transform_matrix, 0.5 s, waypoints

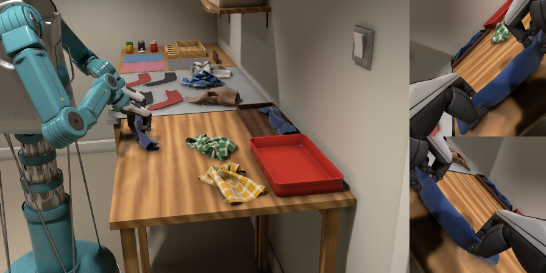R 366 -88 31, 0 0 -100, 99 13 0, 0, tips 14 33 126, 17 51 126, 7 44 66. L 363 93 31, 0 0 -100, -100 7 0, 0, tips 16 -35 124, 17 -53 124, 7 -45 62. Base. Camera 312 -1584 603, 17 91 -37, 98 -20 -3
right matrix: -0.129 0.992 0.001 0.366 0.992 0.129 0.004 -0.088 0.004 0.001 -1.000 0.031; gripper: 0.000; thumb: 0.014 0.033 0.126; index: 0.017 0.051 0.126; middle: 0.007 0.044 0.066
left matrix: -0.066 -0.998 0.001 0.363 -0.998 0.066 -0.001 0.093 0.001 -0.001 -1.000 0.031; gripper: 0.000; thumb: 0.016 -0.035 0.124; index: 0.017 -0.053 0.124; middle: 0.007 -0.045 0.062
base: 0.000 0.000 0.000

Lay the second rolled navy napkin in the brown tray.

right matrix: -0.130 0.992 0.001 0.368 0.992 0.130 0.004 -0.087 0.004 0.002 -1.000 0.043; thumb: 0.015 0.045 0.123; index: 0.018 0.042 0.122
left matrix: -0.067 -0.998 0.002 0.364 -0.998 0.067 -0.001 0.093 0.001 -0.002 -1.000 0.043; thumb: 0.016 -0.044 0.121; index: 0.018 -0.043 0.120; middle: 0.007 -0.045 0.063
